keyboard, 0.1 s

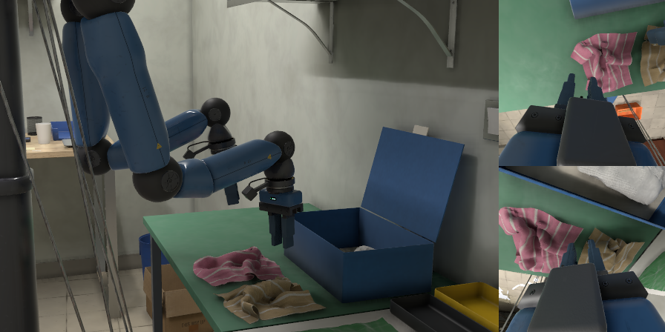R 79 435 1417, 6 100 1, 72 -3 -69, 25. L -41 367 1569, 19 98 3, -3 4 -100, 28. Base. Camera 1334, 0 18 98, 100 0 0

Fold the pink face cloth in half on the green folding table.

R> a1 f13 w4 e1 j1 L> a9 f9 s6 e1 j1 x3
